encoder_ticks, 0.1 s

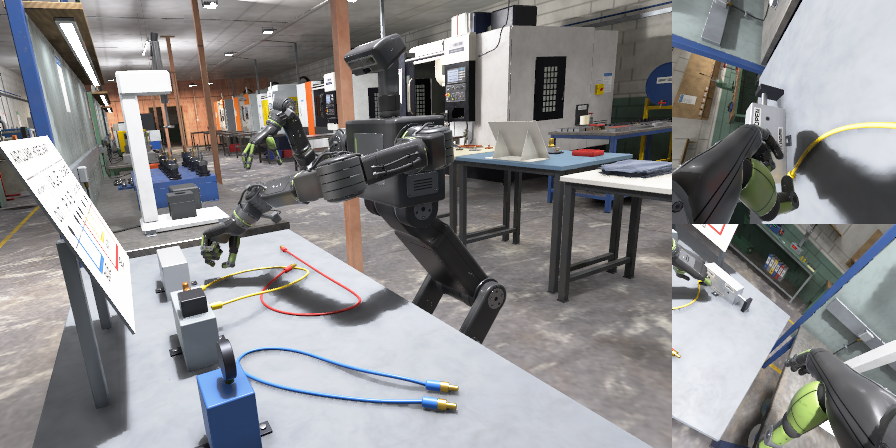R joints 2 66 55 130 -95 116 -158, 289 -424 254, 0 0 -100, 100 0 0, 96, tips 15 -12 123, 21 106 124, 4 106 125, -13 107 122, -28 104 102. L joints 86 19 -101 93 40 -55 28, 571 -6 45, 42 29 -86, -57 82 0, 14, tips 17 -27 106, 17 -67 108, 6 -44 74, -10 -40 66, -21 -39 59. Torso joints 405. Base. Camera 747 1100 420, -42 -87 -25, -89 45 -7
2076,2795,2670,3529,969,3367,246,96,15,-12,123,21,106,124,4,106,125,-13,107,122,-28,104,102,3022,2264,900,3103,2505,1418,2366,14,17,-27,106,17,-67,108,6,-44,74,-10,-40,66,-21,-39,59,405,0,0,2048

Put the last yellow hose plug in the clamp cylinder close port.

2076,2796,2670,3530,970,3366,248,96,15,-12,123,21,106,124,4,106,125,-13,107,122,-28,104,102,3002,2240,898,3038,2500,1445,2351,14,17,-26,107,17,-67,108,6,-44,74,-10,-40,66,-21,-39,59,405,0,0,2048
